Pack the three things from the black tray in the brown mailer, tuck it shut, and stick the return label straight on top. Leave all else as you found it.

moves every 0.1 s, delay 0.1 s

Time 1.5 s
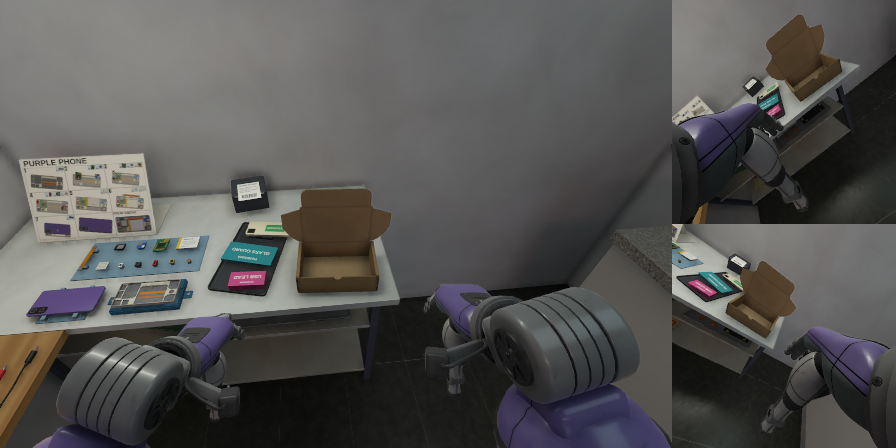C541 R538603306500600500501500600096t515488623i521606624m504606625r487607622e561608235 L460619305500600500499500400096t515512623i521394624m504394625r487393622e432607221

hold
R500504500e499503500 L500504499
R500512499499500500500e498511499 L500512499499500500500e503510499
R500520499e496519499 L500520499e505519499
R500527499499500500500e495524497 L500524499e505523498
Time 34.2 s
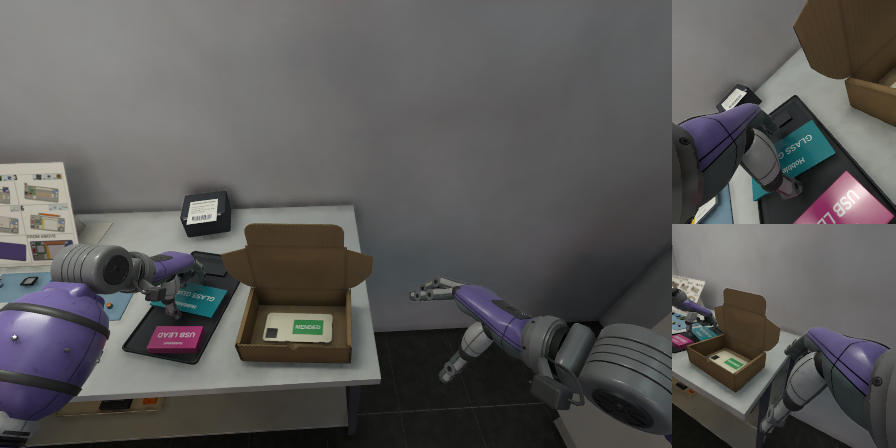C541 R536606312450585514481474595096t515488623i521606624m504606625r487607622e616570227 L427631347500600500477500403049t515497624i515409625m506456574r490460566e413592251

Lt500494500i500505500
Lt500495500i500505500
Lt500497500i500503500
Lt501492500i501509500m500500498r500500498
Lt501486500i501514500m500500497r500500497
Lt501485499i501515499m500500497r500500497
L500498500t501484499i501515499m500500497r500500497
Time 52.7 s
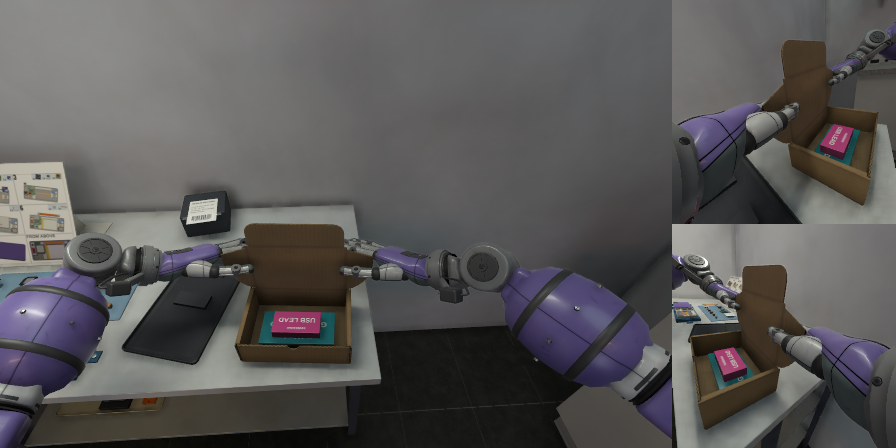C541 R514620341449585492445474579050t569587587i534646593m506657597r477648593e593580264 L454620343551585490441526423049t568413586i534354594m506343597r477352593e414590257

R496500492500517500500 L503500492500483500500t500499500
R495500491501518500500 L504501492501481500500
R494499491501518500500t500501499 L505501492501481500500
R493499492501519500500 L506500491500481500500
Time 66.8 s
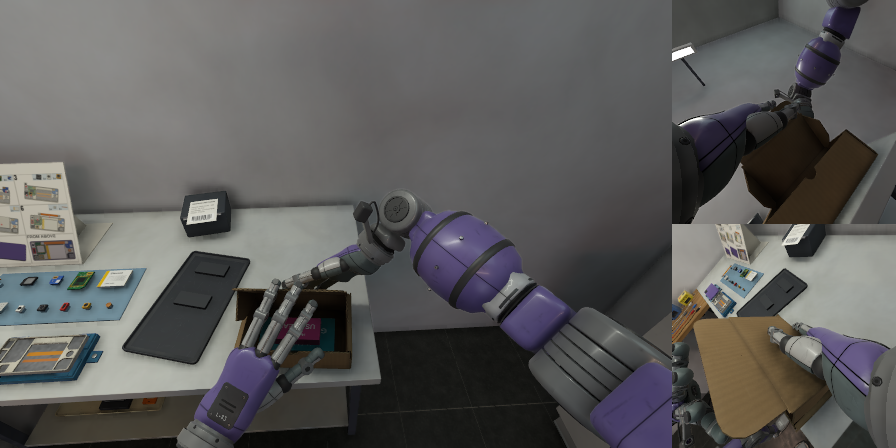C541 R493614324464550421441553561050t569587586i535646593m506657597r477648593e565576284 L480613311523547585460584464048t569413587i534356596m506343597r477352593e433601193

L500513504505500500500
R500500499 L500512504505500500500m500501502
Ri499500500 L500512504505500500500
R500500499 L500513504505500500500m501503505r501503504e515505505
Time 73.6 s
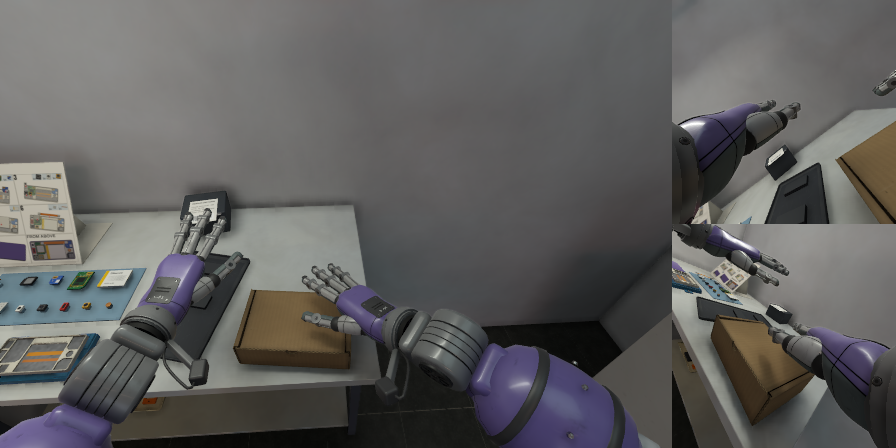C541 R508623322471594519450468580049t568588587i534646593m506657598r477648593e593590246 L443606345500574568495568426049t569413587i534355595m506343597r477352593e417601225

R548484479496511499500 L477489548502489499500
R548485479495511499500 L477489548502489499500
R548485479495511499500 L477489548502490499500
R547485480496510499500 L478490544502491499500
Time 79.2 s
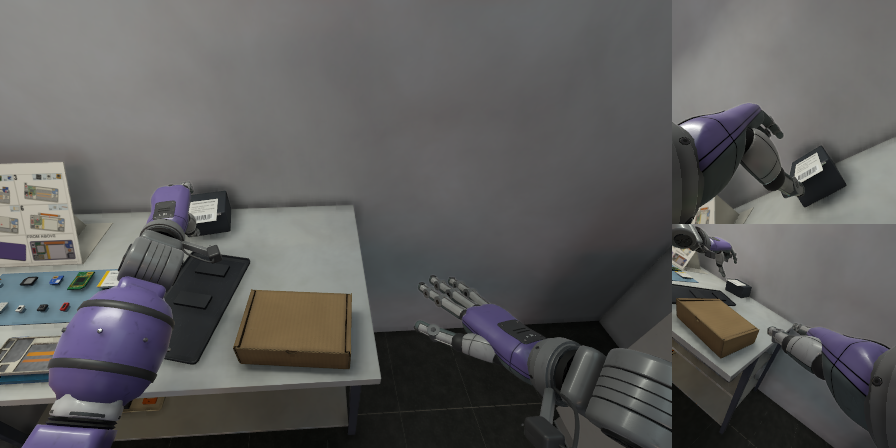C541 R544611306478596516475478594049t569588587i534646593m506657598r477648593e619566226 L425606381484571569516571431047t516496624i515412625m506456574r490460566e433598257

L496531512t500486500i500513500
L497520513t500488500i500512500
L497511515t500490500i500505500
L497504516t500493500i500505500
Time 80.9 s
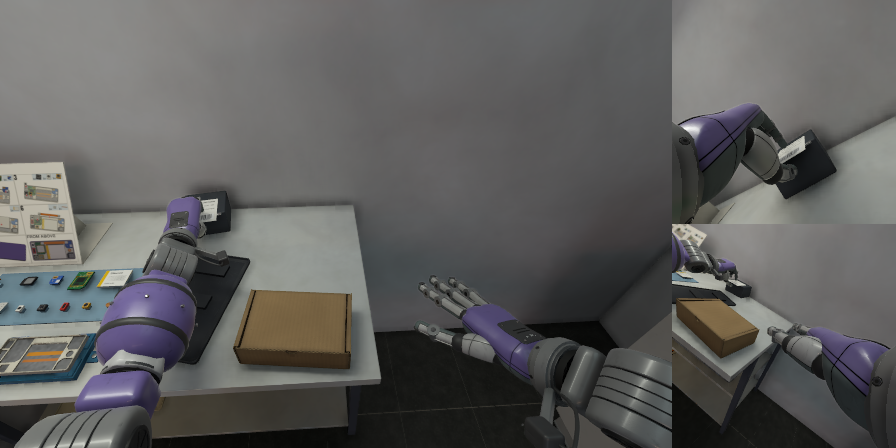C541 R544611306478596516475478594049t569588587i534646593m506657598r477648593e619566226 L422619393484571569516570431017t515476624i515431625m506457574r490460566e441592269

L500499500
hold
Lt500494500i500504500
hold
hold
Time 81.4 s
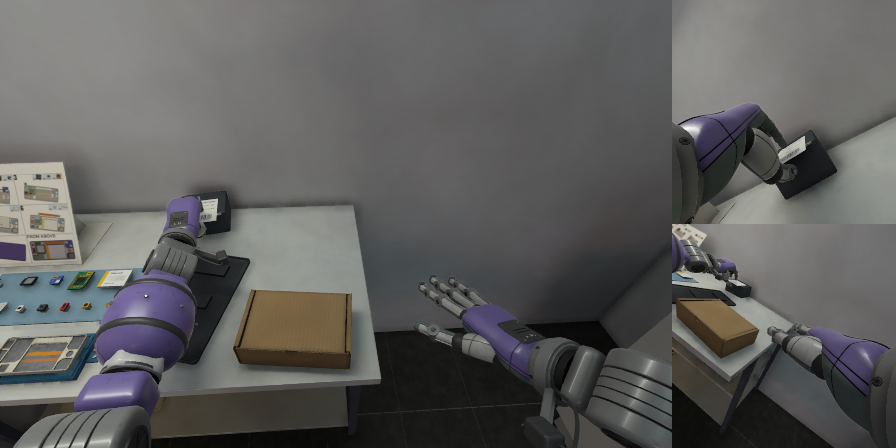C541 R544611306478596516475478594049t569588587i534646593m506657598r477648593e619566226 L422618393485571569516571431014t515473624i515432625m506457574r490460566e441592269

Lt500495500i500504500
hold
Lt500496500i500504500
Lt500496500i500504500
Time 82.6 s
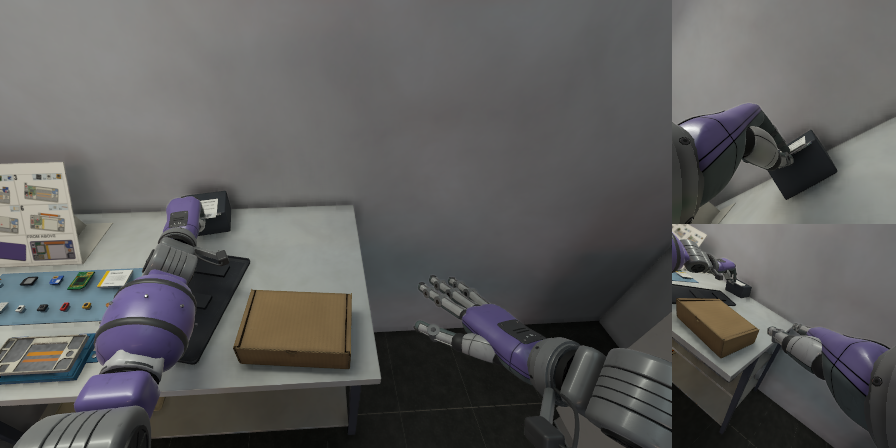C541 R544611306478596516475478594049t569588587i534646593m506657598r477648593e619566226 L422618393485571569516571431000t515458625i516443626m506457574r490460566e441592269

Lt502481491i504521490m500500497r500500497
L500502499t502483492i504521490m500500497r500500497
Lm500500497r500500497
L501502498i503520492m500500497r500500497
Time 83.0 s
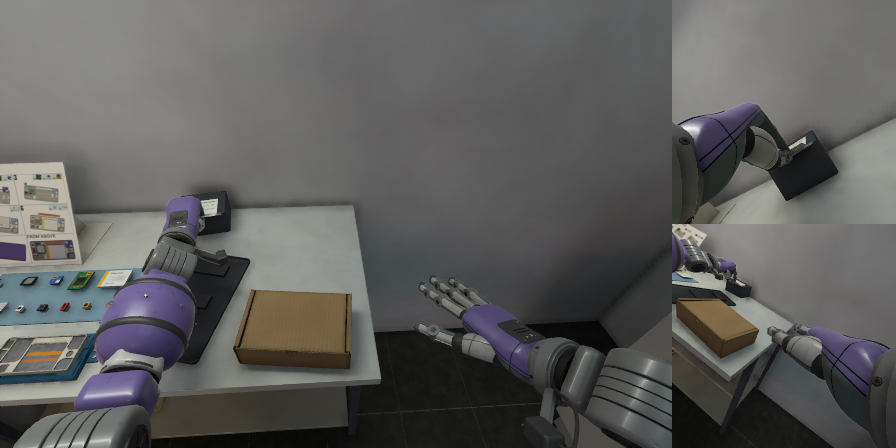C541 R544611306478596516475478594049t569588587i534646593m506657598r477648593e619566226 L422618393484571569516571431000t516455623i517444625m506456571r490460562e441592269

L501501498m500500497r500499497
hold
L502500499t500484493i501521490m500500497r500499497
L502499499
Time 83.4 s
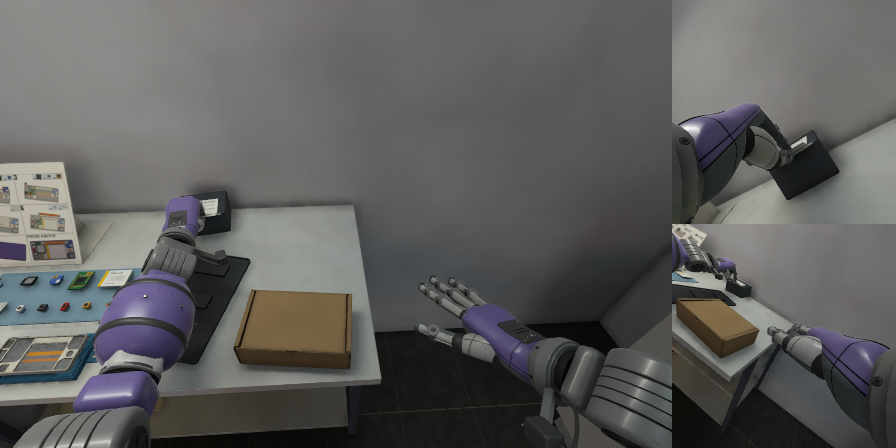C541 R544611306478596516475478594049t569588587i534646593m506657598r477648593e619566226 L422618392484571569516571431000t517455623i520444626m506456567r490459558e441592269

L502498499i502522490m500500497r500499498
L501498498
L501497498
Lt502483493i504521490m500499499r500499500
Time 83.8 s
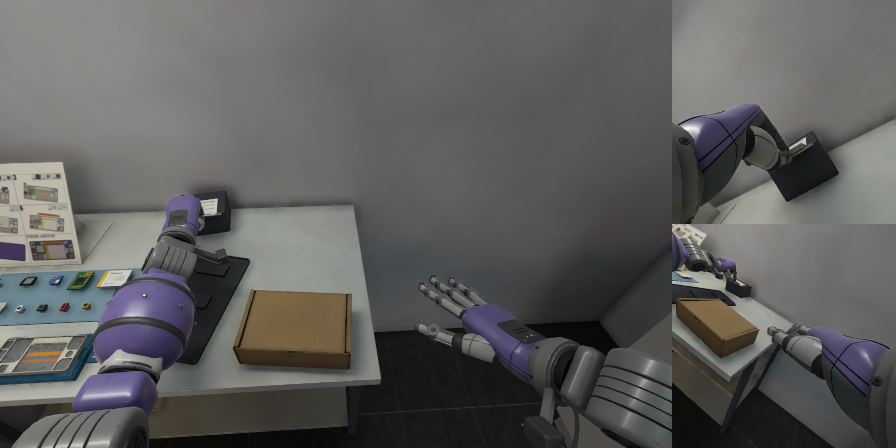C541 R544611306478596516475478594049t569588587i534646593m506657598r477648593e619566226 L422617392484571569516571431000t515456623i516445625m506456564r490458556e441592269

L501497498
L500496498
L500493498
L501489495
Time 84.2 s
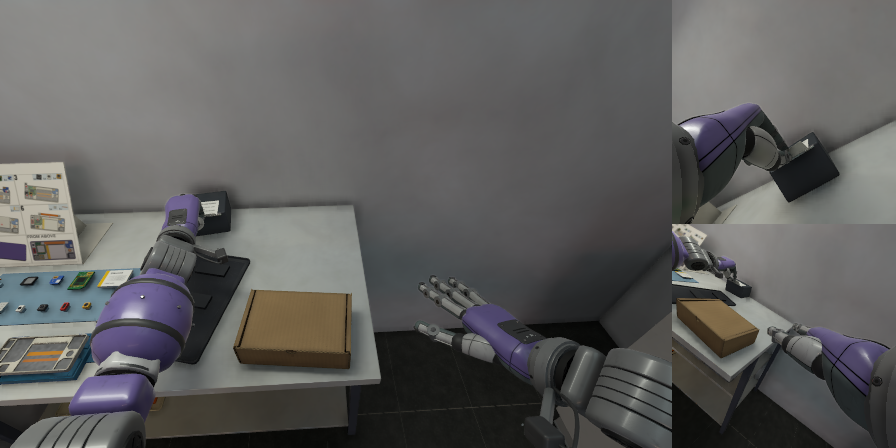C541 R544611306478596516475478594049t569588587i534646593m506657598r477648593e619566226 L422616392484571569516570431000t515455623i517446625m507455563r490457556e439593268

L502485492
L503479488
L503472485
L505467482e479503484
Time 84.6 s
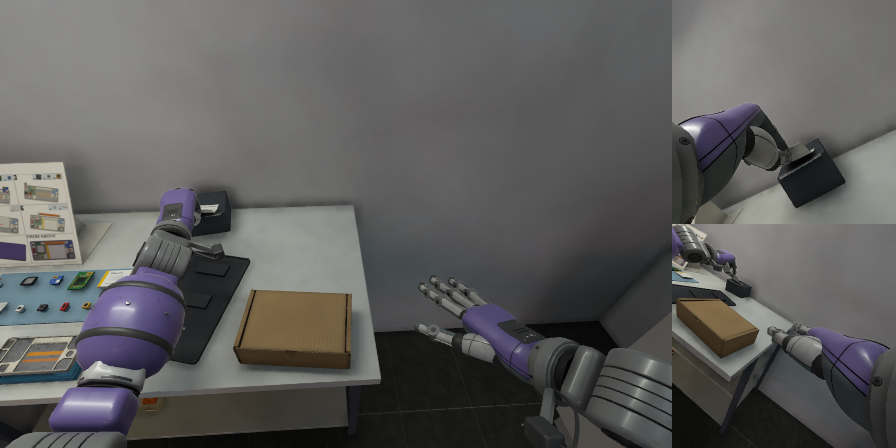C541 R544611306478596516475478594049t569588587i534646593m506657598r477648593e619566226 L423609389484571569516571431000t515455623i517446625m507455563r490457556e435595264

L508463479501501500500e479502484
L515469474501502499500
L525482467502502499500
L532494463503503498500
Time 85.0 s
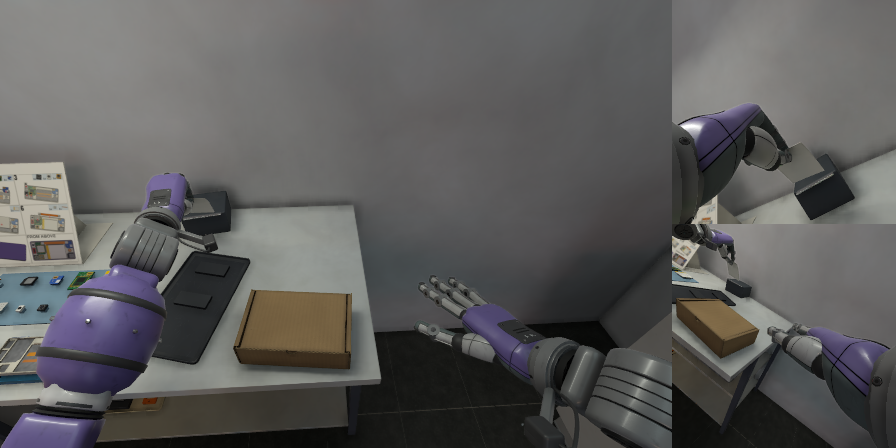C541 R544611306478596516475478594049t569588587i534646593m506657598r477648593e619566226 L427595379486570570516571431000t515455623i517446625m507455563r490457556e427596257

L535499460504504498500
L536500459504504498500
L536501460504503498500
L537501460504503498500e518512463
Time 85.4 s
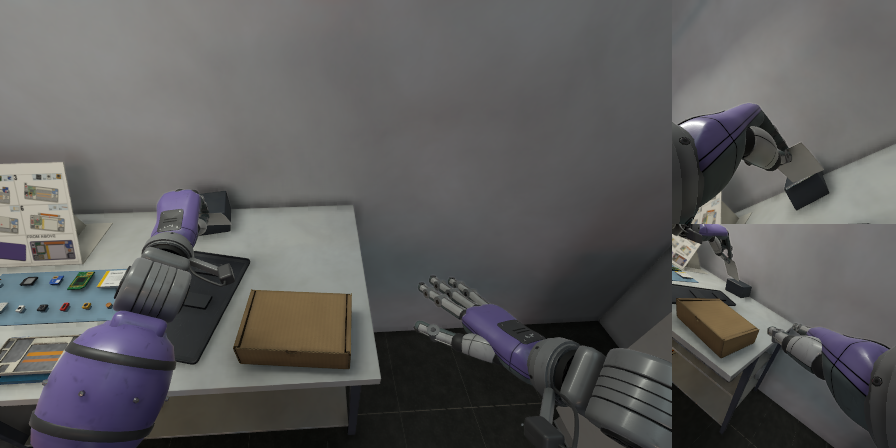C541 R544611306478596516475478594049t569588587i534646593m506657598r477648593e619566226 L443594361491567574514574435000t515455623i517446625m507455563r490457556e435606238

L537501459503504498500e509508463
L536501459503504498500e504504464
L536501460504504498500e504503465
L536501461504504498500e502501467
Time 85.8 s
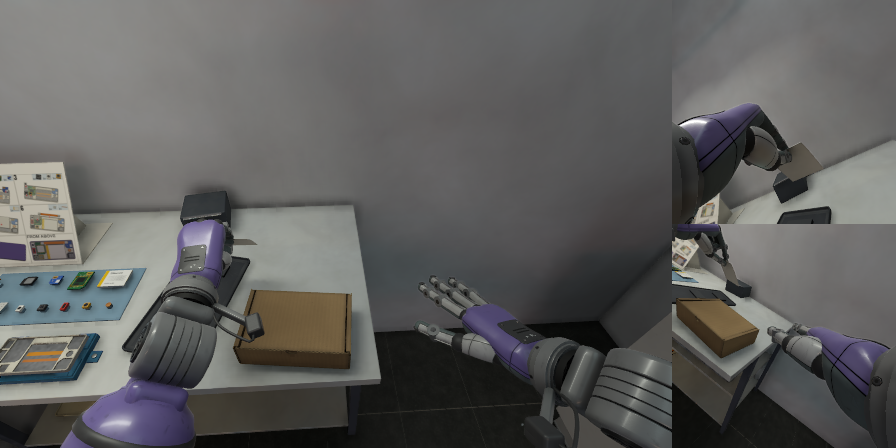C541 R544611306478596516475478594049t569588587i534646593m506657598r477648593e619566226 L457594345497564577513577437000t515455623i517446625m506455563r490457556e438608226

L536501461503503498500e500498469
L532501465503503498500e501497473
L525501472503503498500e499498479
L515501484e497499489
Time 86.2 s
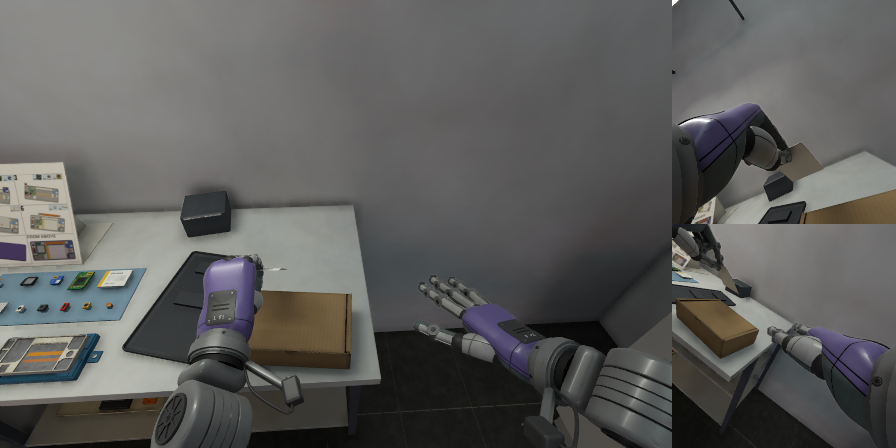C541 R544611306478596516475478594049t569588587i534646593m506657598r477648593e619566226 L472594329502559580512580441000t515455623i517446625m507455563r490457556e439607213

L506501494t503485493
L501501499
hold
L500500500
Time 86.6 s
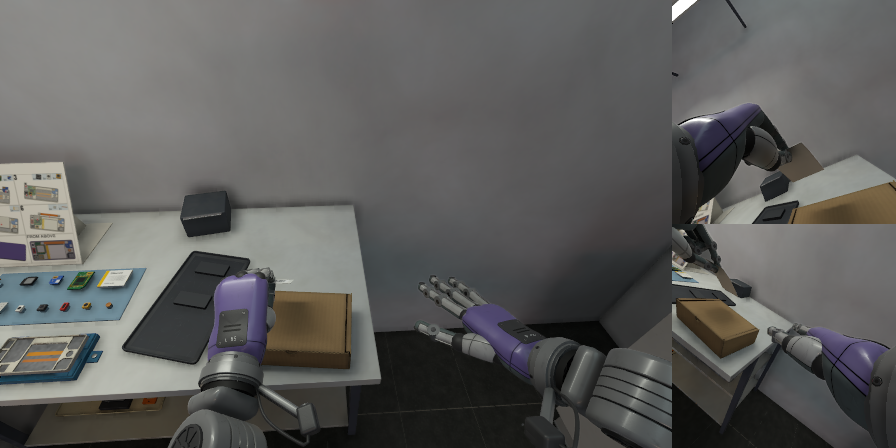C541 R544611306478596516475478594049t569588587i534646593m506657598r477648593e619566226 L476594324504558581512580442000t516455623i517446625m507455563r490457556e438607210

hold
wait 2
L501500500
hold
hold
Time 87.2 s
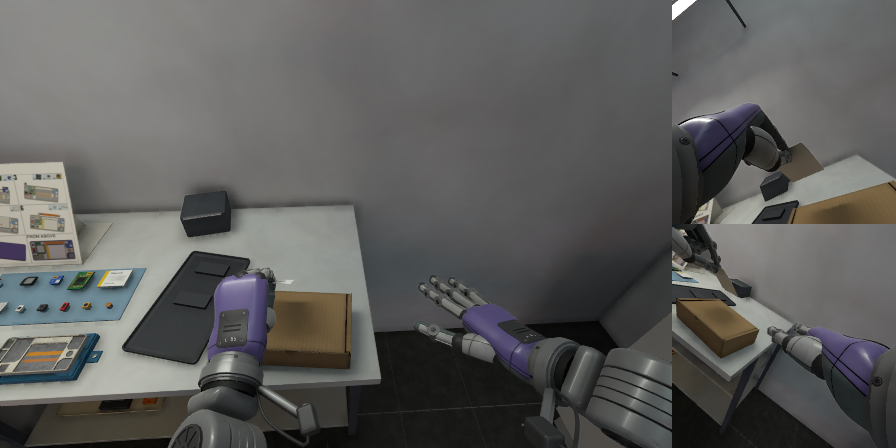C541 R544611306478596516475478594049t569588587i534646593m506657598r477648593e619566226 L476594324504558581512580442000t516455623i517446625m507455563r490457556e438607210

hold
L505507504
L510514507501501501500e503501506
L516522510502501502500e498501513
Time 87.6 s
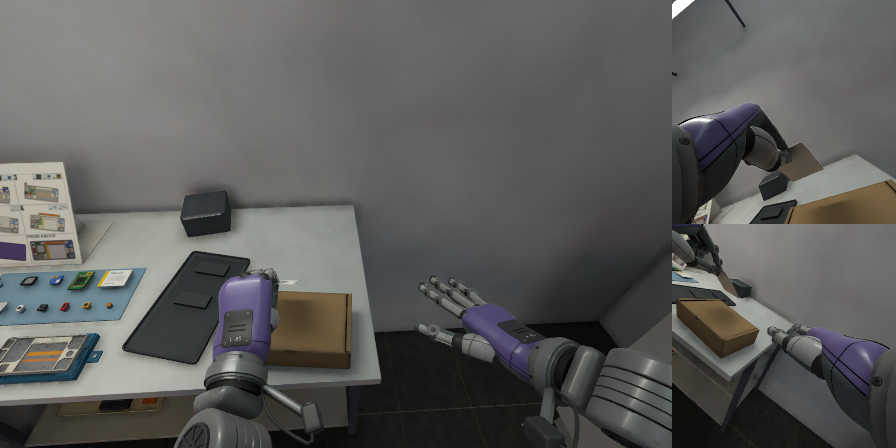C541 R544611306478596516475478594049t569588587i534646593m506657598r477648593e619566226 L478597326504558581512581442000t516455623i517446625m507455563r490457556e440607211

L517526510501501502500e496501517
L512523505499501501500e498501510
L506517498496500501500e499500502
L502513493492500501500
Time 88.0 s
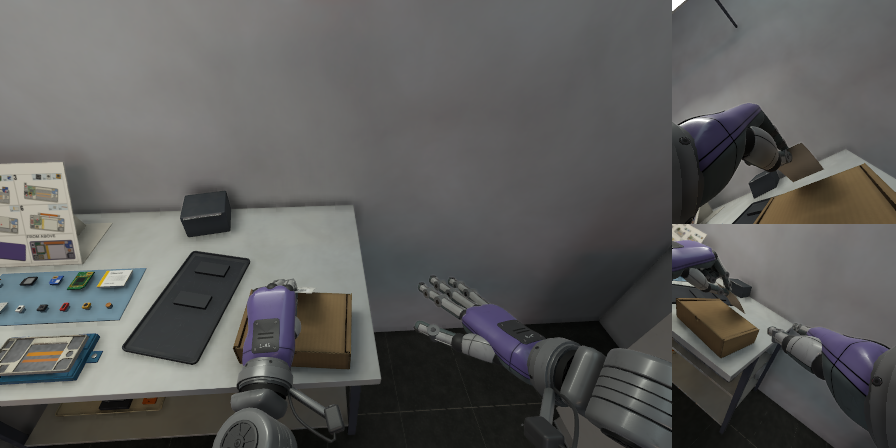C541 R544611306478596516475478594049t569588587i534646593m506657598r477648593e619566226 L483606328503559581510580441000t516455623i517446625m507455563r490457556e439608215

L500511492489500500500
L499509492486500500500
L499509493484500501500
L500509495484500501500
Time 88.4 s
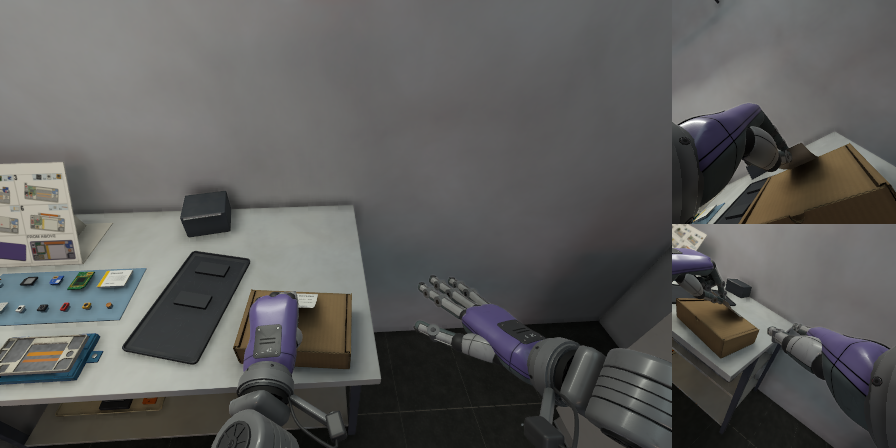C541 R544611306478596516475478594049t569588587i534646593m506657598r477648593e619566226 L483611324503573568509568427000t516455623i517446625m506455563r490457556e437607216

L500510497483500501500
L500508499482501501500
L500505501483501501500
L500503502486500501500
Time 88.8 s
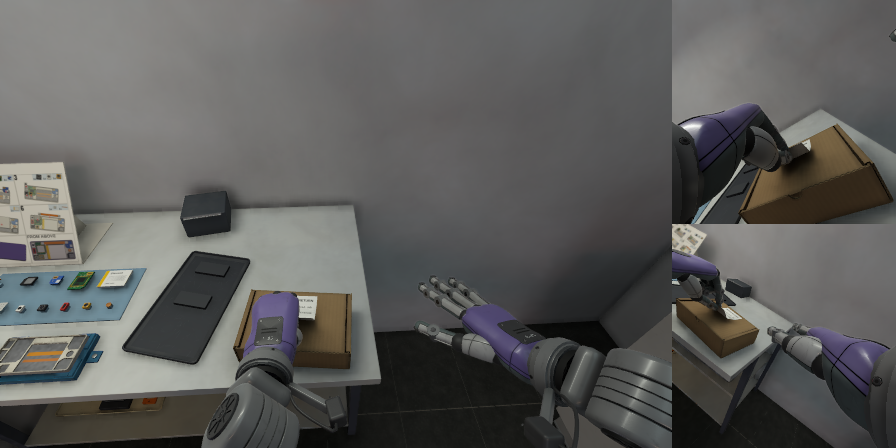C541 R544611306478596516475478594049t569588587i534646593m506657598r477648593e619566226 L483615323502586550508550414000t516455623i517446625m506455563r490457556e438608220

L501502502490500500500
L501501501494500500500
hold
hold
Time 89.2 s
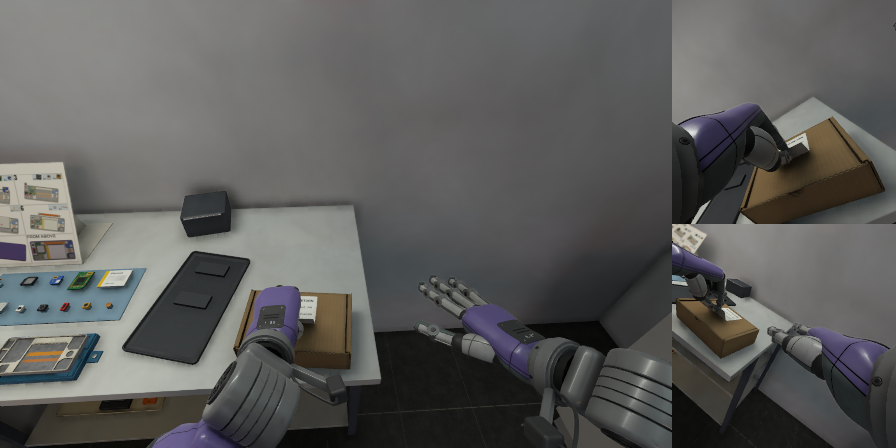C541 R544611306478596516475478594049t569588587i534646593m506657598r477648593e619566226 L483616323501592539508539408000t516455623i517446625m507455563r490457556e440608227

L500499507493500500500t502489496i502516493e502499520
L500498514485500501500t501496499i501506498e502496541
L499498517482500501500t500501500i500499500e500491549
L499500514482500501500t500501500i500498500e498488546
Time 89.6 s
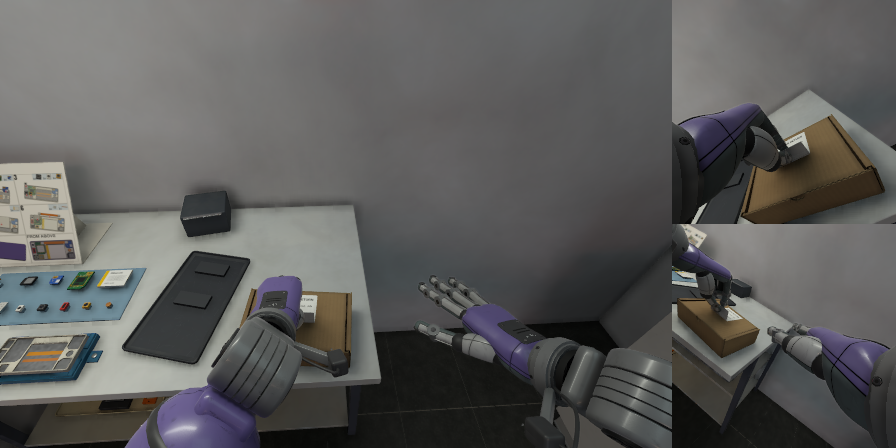C541 R544611306478596516475478594049t569588587i534646593m506657598r477648593e619566226 L483616327501597523507523403000t515456623i516445625m507455563r490457556e440606240

L499502511482500501500t500502500i500498500e498486543
L500503509482500501500t500502500i500498500e499485538
L500503508482500501500t500508500i500495500m500500502r500501501e500484535
L500504506482500501500t499516500i499488500m500501505r500501505e504486530
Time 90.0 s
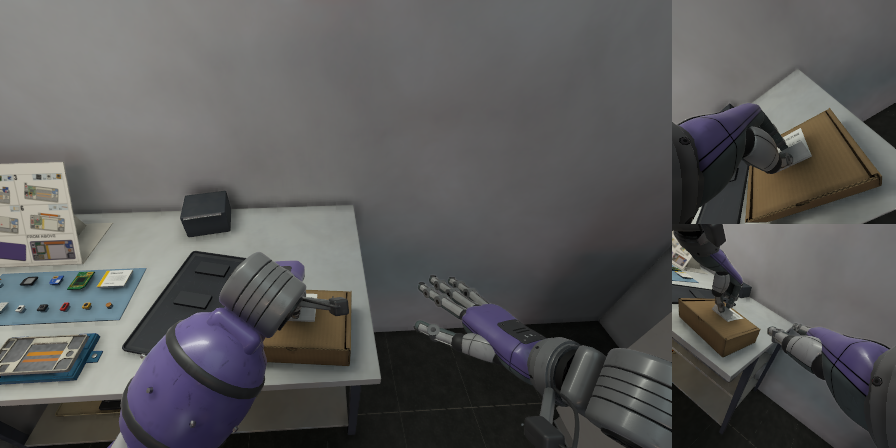C541 R544611306478596516475478594049t569588587i534646593m506657598r477648593e619566226 L483617330499600499507500400000t516459624i516443625m507455563r490457556e440602253

L500506506482500501500t499520500m500501504r500501505e505486527
L500507505483500501500t499521500m500502505r500501505e503485525
L500506502489500500500t499519501m500502504r500501505e500490515
L500505499496500500500t500513501m500501504r500501504
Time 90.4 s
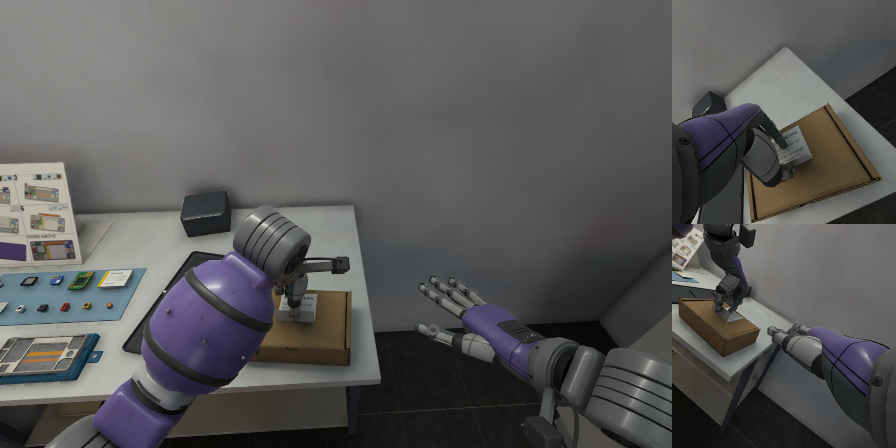C541 R544611306478596516475478594049t569588587i534646593m506657598r477648593e619566226 L483618332498597475507475403020t514480623i516434624m507458570r490459563e441594267

Lt501503501m500499504r500501503
L500505498t501490500i500502500m500498502r500500501
L500504498t501485499i500505499m500499500r500500499
L500503493t501492500i500499500
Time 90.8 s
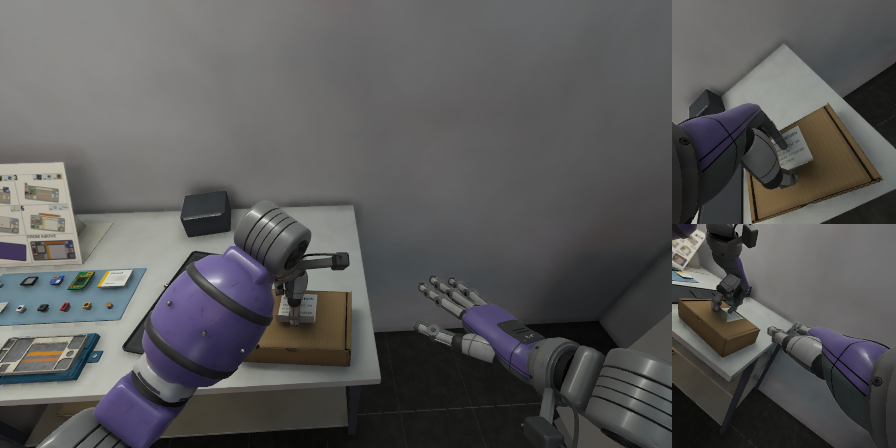C541 R544611306478596516475478594049t569588587i534646593m506657598r477648593e619566226 L483618331498597474507474404016t514478623i516436624m507457573r490459565e441594267

L501502488t500508501i499485502m500500501r500501500
L501501488t500521502i499476502r500500501
L501500491t500521501i499476501
L500500495t500520499i499473500r500500501
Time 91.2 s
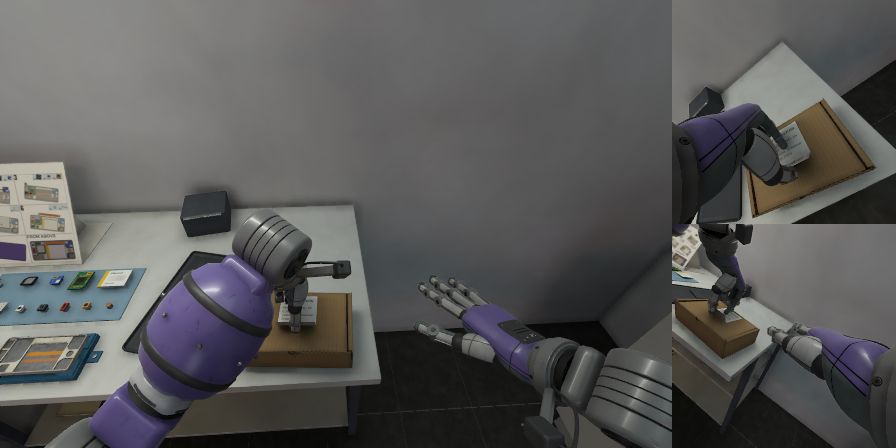C541 R544611306478596516475478594049t569588587i534646593m506657598r477648593e619566226 L484617327498597475507475403027t515484625i516429625m507457574r490460566e440595265

Lt500513499i499473499
Lt500502499i500478498
Lt500498500i500482498
hold
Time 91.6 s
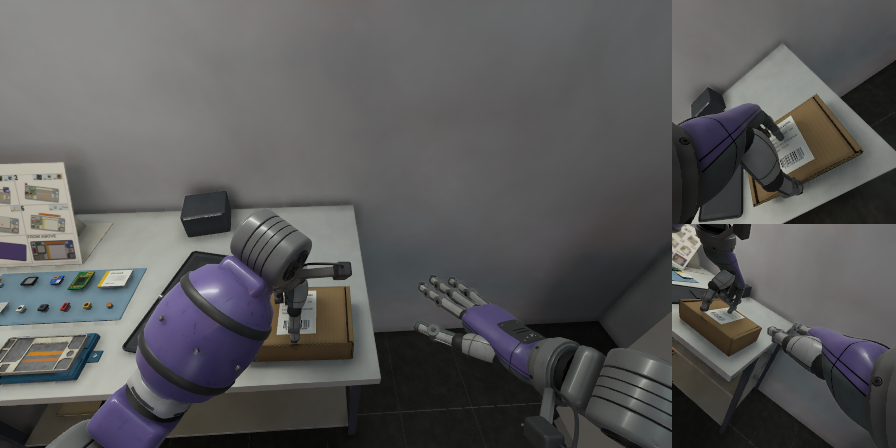C541 R544611306478596516475478594049t569588587i534646593m506657598r477648593e619566226 L484617327498597475507475403046t515496624i515413625m507457574r490460566e440596265

L499504501
L499498501
L499492500i500486498e495495507
L502493492502500500500i500496500e488496502
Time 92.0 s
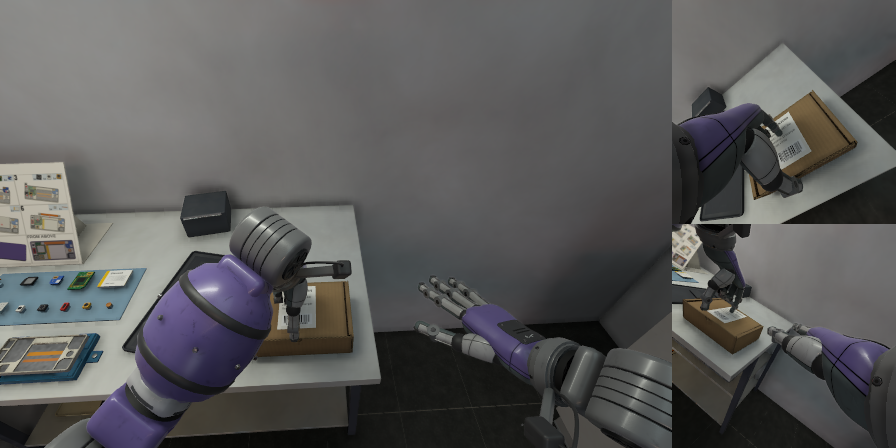C541 R544611306478596516475478594049t569588587i534646593m506657598r477648593e619566226 L484615326498597474507475404052t515495624i515399623m507457574r490460566e440595266

L503499485505500500500i500510502e487502493
L502509487504500500500i500513502
L501513496i500511501
L500510500
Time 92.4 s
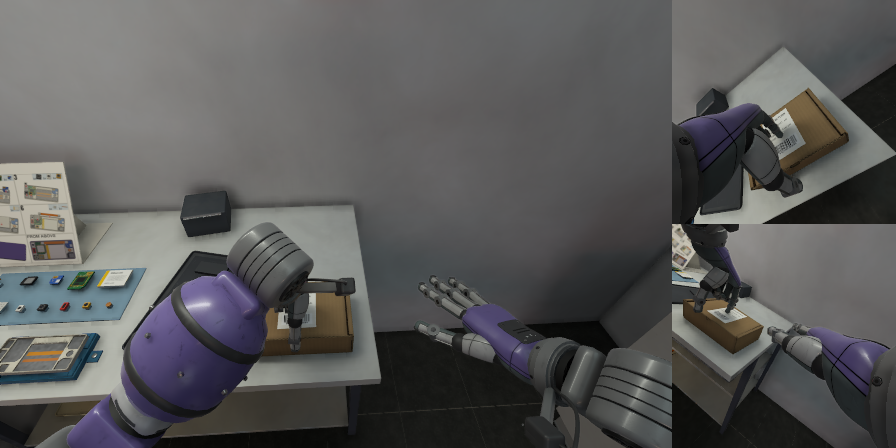C541 R544611306478596516475478594049t569588587i534646593m506657598r477648593e619566226 L484617322498598480507480402046t515495624i515411625m507457574r490460566e436596263

L500505500
L500498498
L500492496
L500492487
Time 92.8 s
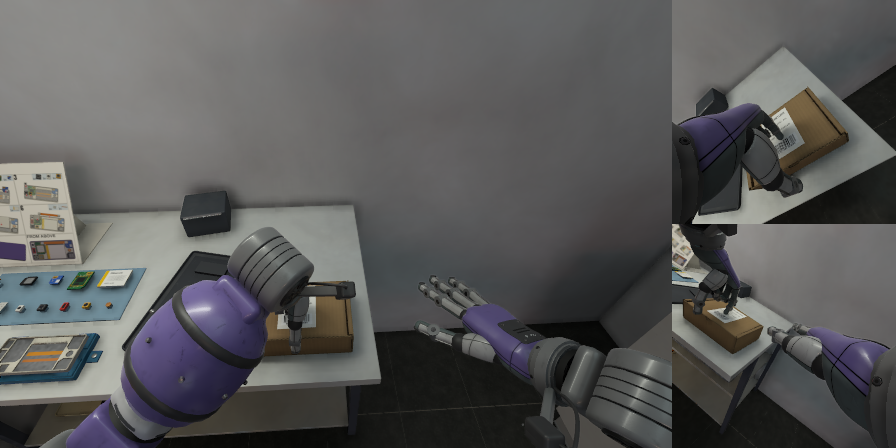C541 R544611306478596516475478594049t569588587i534646593m506657598r477648593e619566226 L485616322498598480507480402046t515495624i515412625m507457574r490460566e436596263

L500498477
L500507481
L501513492
L501510500
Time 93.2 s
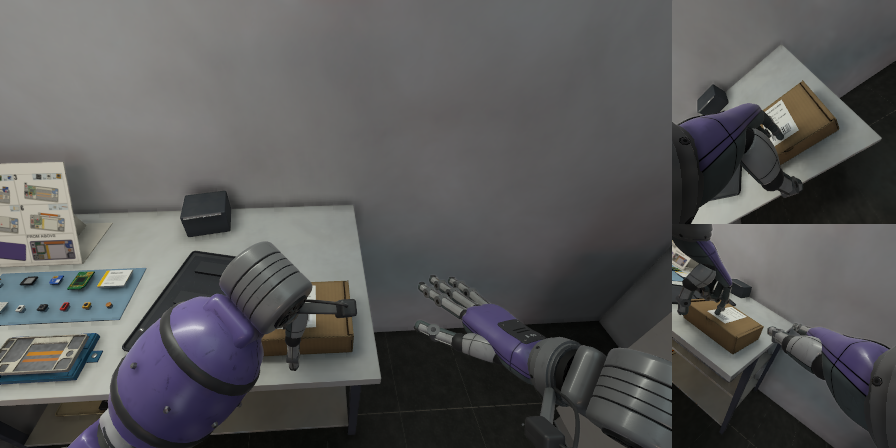C541 R544611306478596516475478594049t569588587i534646593m506657598r477648593e619566226 L485617315498598480507480402045t515495624i515413625m507457574r490460566e435598258

L500505500
Li501498500
hold
L500504499i501497500
L500497499i501497501
L500490502i501497501
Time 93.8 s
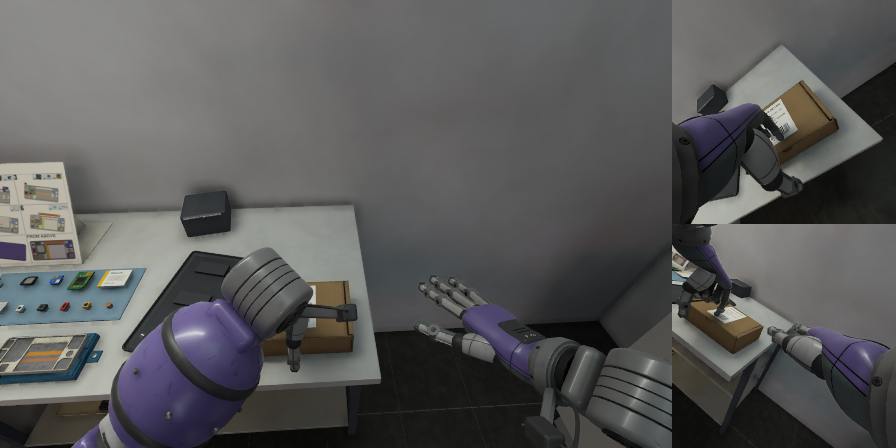C541 R544611306478596516475478594049t569588587i534646593m506657598r477648593e619566226 L485617315498598481508481402045t515495624i515414625m507457574r490460566e435598258

L499490518
L499495533i500501500
L499499540
L499501537
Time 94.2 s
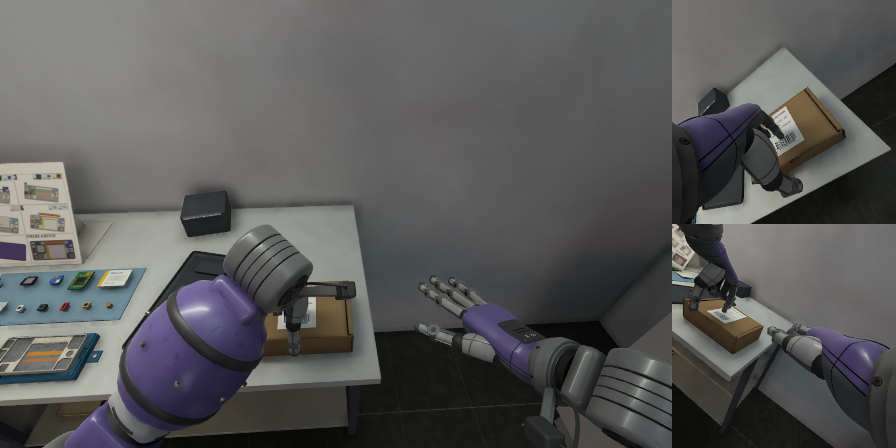C541 R544611306478596516475478594049t569588587i534646593m506657598r477648593e619566226 L484614322498598479507479402046t515495624i516411626m507457574r490460566e437596264

L499506524
L500512509
L500510500
Li500499500
